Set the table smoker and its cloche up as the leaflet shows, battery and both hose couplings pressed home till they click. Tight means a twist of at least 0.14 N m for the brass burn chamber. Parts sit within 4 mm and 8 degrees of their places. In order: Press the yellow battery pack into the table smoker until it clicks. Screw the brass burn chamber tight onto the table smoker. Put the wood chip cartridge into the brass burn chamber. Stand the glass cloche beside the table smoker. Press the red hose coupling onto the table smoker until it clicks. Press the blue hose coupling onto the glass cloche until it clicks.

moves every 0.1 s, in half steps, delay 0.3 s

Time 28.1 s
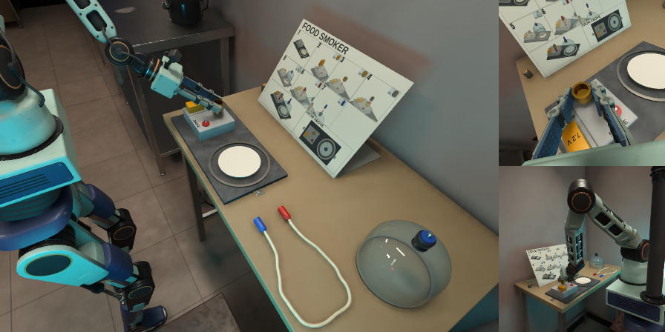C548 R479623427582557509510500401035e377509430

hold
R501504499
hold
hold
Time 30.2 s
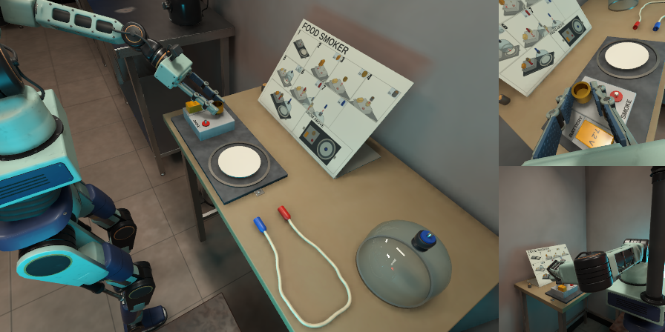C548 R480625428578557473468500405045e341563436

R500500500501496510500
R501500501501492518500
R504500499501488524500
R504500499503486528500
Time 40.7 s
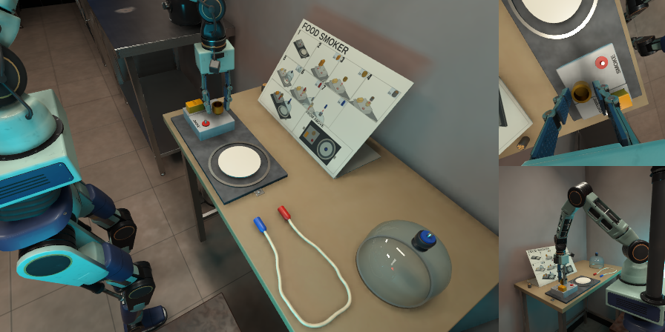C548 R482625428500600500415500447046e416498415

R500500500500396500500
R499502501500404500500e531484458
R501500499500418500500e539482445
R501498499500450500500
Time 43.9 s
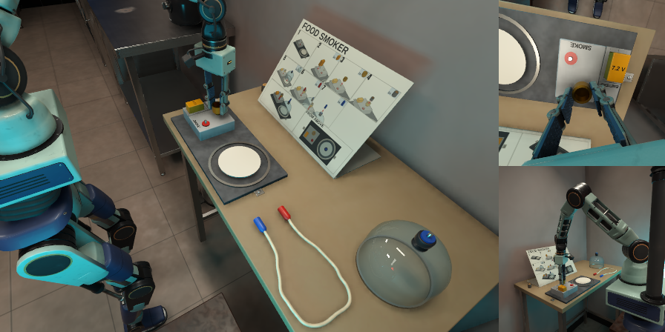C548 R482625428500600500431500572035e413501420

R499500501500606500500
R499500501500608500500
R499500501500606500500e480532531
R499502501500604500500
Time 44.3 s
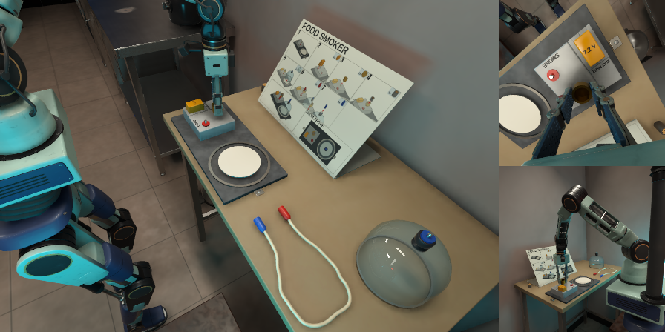C548 R482625428500600500504500600035e408506426

R499502501500606500500
R499502501500604500500e483532525
R499502501500604500500
R499502501500606500500e484534524
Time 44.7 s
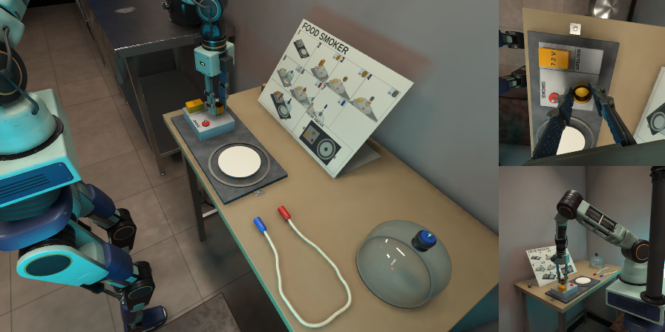C548 R482625428500600500575500566035e405513432

R497502500500604500500
R497502500500606500500e489534520
R497502500500606500500
R497502500500608500500e489534517
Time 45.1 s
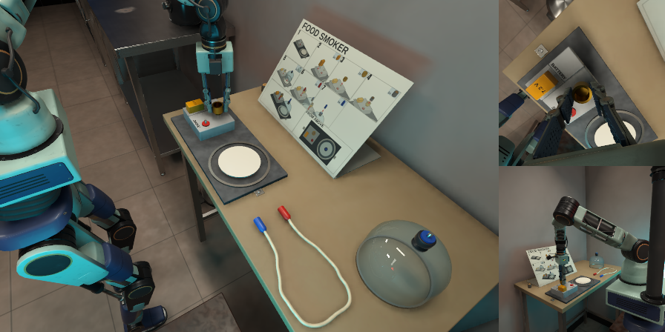C548 R482625428501600500600499492035e401520437

R497502500500608500500
R497502500500602500500e491530514
R497502500500592500500e491538517
R497502500499568501500
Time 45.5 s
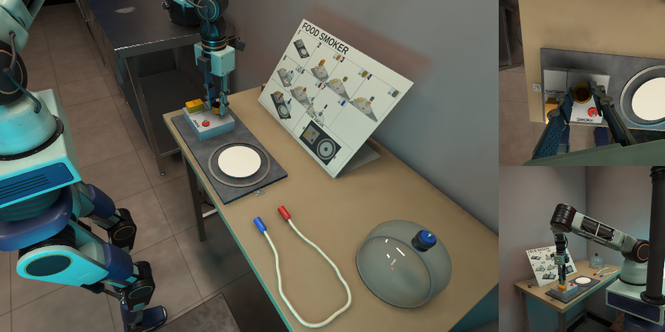C548 R482625428501600500563499423035e399527441

R496502501499532501500
hold
hold
R497502500500500500511
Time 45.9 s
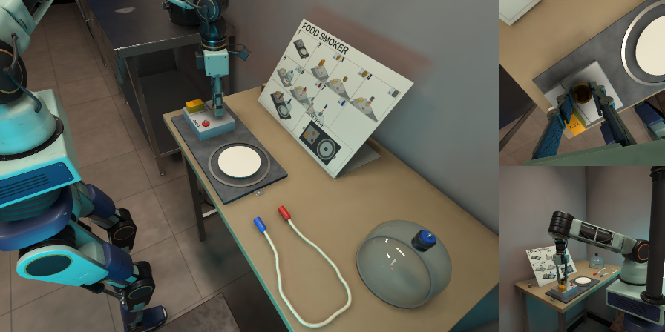C548 R482625428501600499519499402035e398532443

hold
hold
hold
R500502497499492501500e504504501
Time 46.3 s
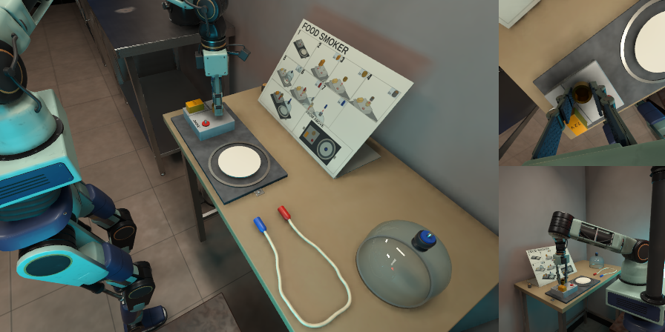C548 R482625428501600500518500402045e397532443

R501500499499464501500e504498499
R503500500500432500500
R503500500501408501500e507476490
R500498500501398501500
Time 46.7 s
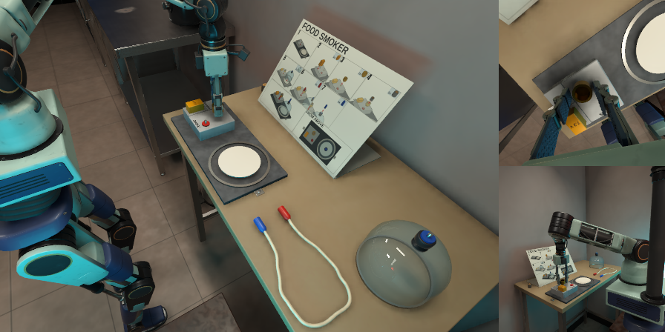C548 R482625428501600499530499405046e398532443

R500500500500394500500e507472487
R500500500500394500500
R500500500500394500500e509472486
R501498499500394500500
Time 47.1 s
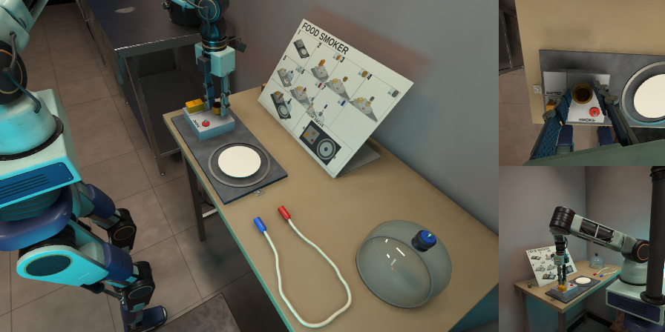C548 R482625428500600500587500450046e400526440

R500500500500396500500
R500500500500396500500e510472482
R500498500500396500500
R500498500500394500500
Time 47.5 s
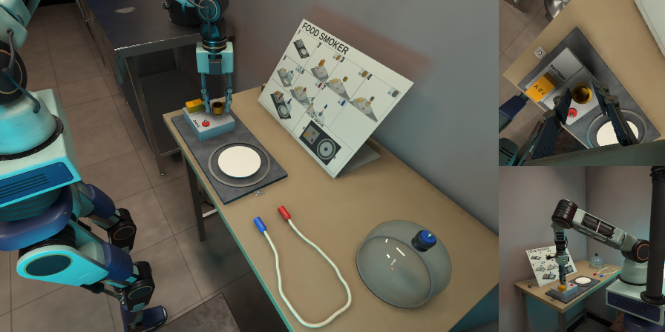C548 R482625428500600500596500528046e402519437

R500500500500396500500e516472479
R500500500500396500500
R500500500500396500500
R501498499500394500500e517472475
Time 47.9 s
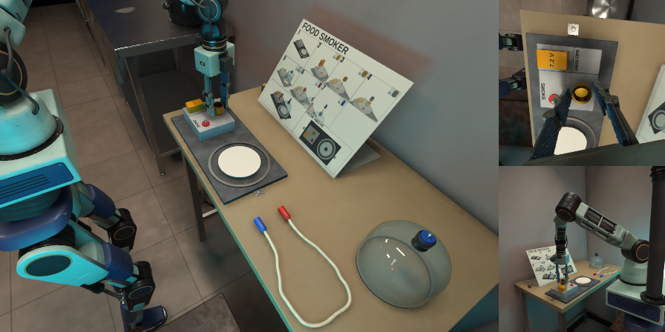C548 R482625428500600500546500589046e405513432

R500498500499394501500
R500500503499394501500
R500500500500394500500e519474470
R501500499500392500500
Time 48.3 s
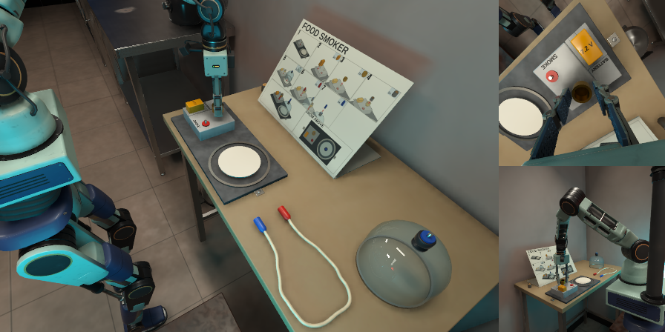C548 R482625428500600500469500595046e409507426

R500500500500394500500
R500498500500394500500e519478470
R499498499500394500500
R500500500500396500500
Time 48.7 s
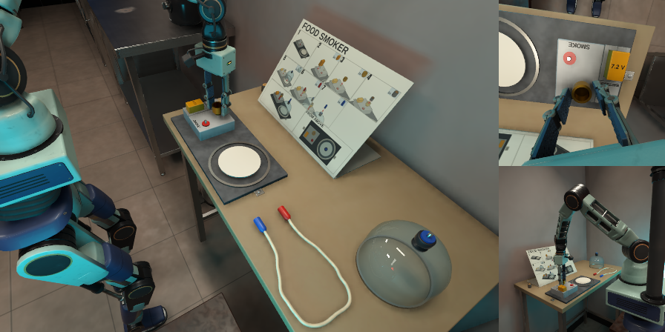C548 R482625428500600499410500543046e414501419

R503500500500396500500e519486470
R501500499500394500500
R500500500500394500500
R500500500500396500500e519488473
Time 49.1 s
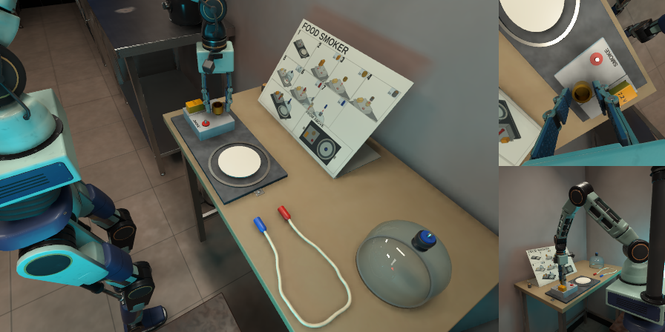C548 R482625428500600499407500464046e418497413

R500500500500396500500
R500500500500396500500
R501498499500404500500
R500500500500418500500e526490463
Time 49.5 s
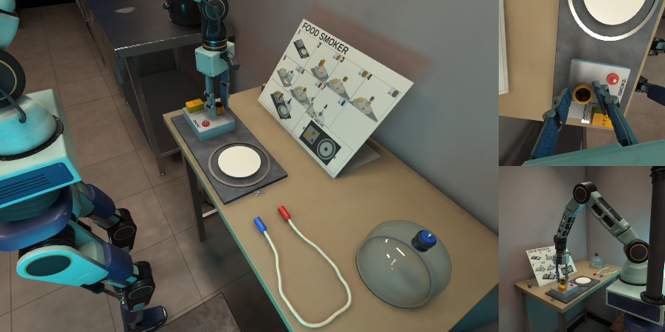C548 R482625428500600499461500408046e422494406

R500500500500450500500
R501498499500484500500
R499500501
hold
